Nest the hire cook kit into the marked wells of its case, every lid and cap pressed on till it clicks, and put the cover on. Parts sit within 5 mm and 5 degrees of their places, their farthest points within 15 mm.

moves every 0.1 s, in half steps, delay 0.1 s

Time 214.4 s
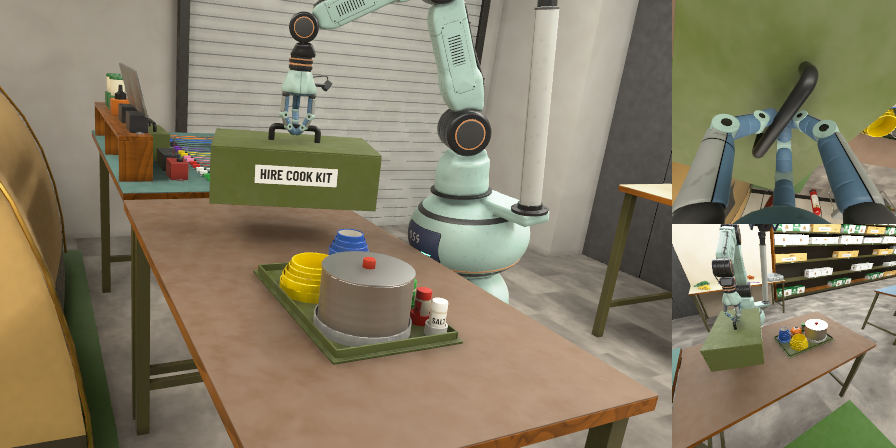C516 R479550627499600501510501401003t500483645i504503646m494503645e560454636

R528476422498526500500
R530478422500526498500
R530478424500526500500
R528478422498528500500
R528480422498528500500
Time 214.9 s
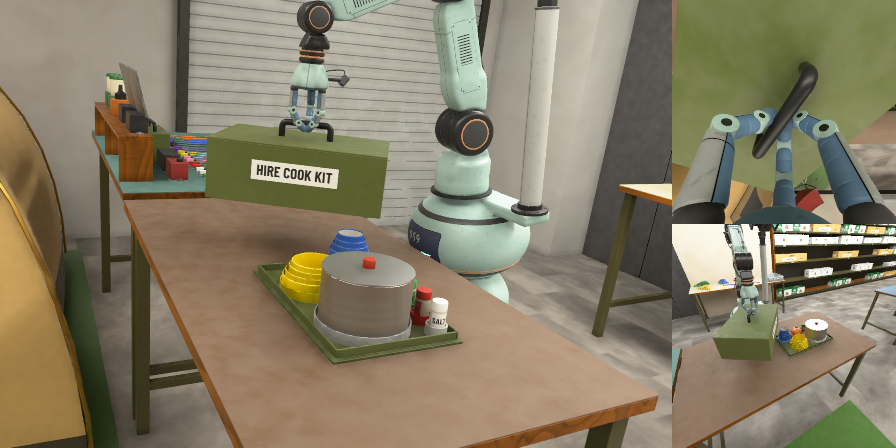C516 R487545605499600501485501401003t500483645i504503646m495503645e564453634

R530482422500526500500
R530482422500526498500
R530482422500528498500
R530484422500528500500
R530484422498526500500
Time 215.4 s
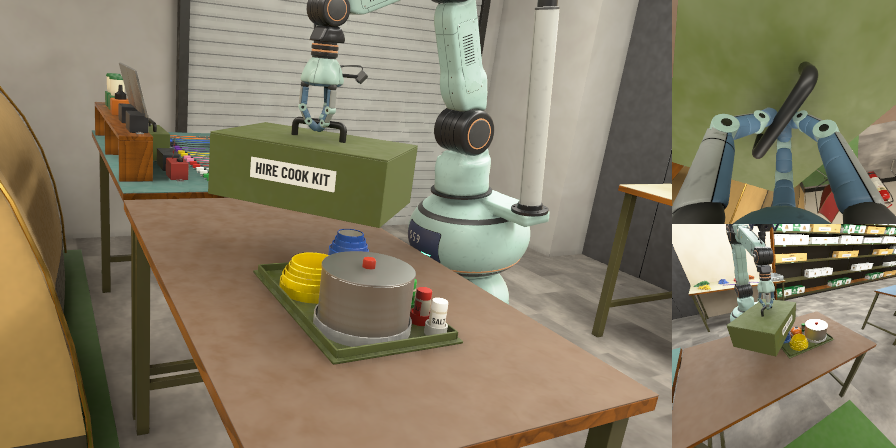C516 R495541583499600501460501408003t500483645i504503646m495503645e564454629

R528484424498526500500
R528484424500526500500
R530482422500528500500
R530484422498528500500
R528484422498526500500
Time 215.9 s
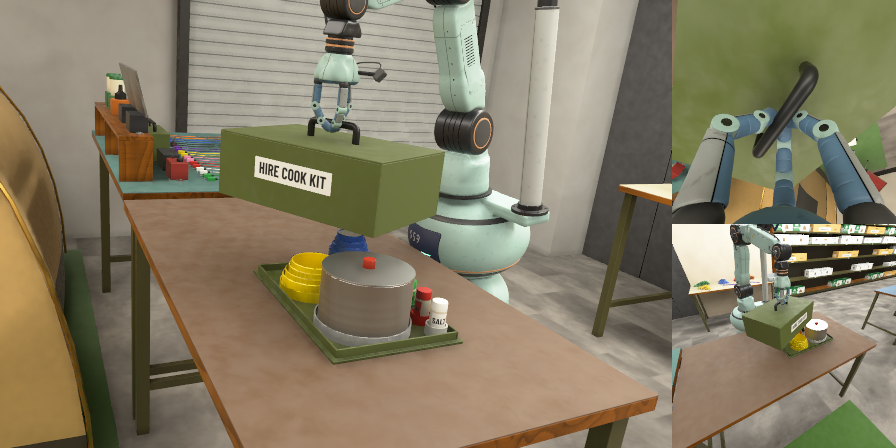C516 R503537562499600501438500422003t500483645i504503646m495503645e561457622

R528482422500526498500
R529484420500528498500
R530486422498528500500
R530488424498526500500
R527492431500524500500
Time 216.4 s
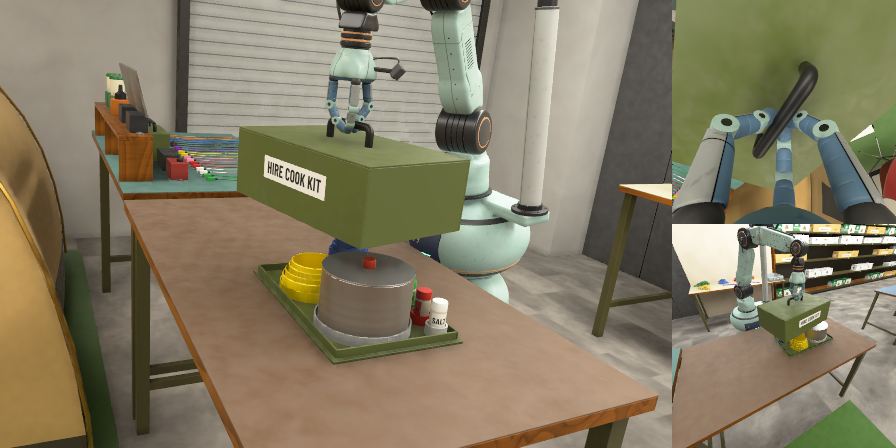C516 R511535540499600500420500440003t500483645i504503646m494503645e559462610

R524498437500522500500
R518506448498518500500
R514512463498514500500
R509516480
R505514493500502498500
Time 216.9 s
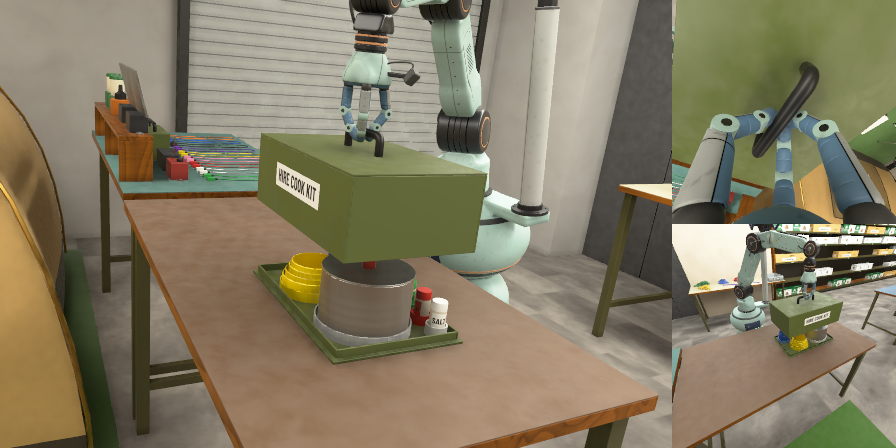C516 R516537525499600500411500455003t500483645i504503646m494503645e558467601

R502508500
hold
hold
hold
hold
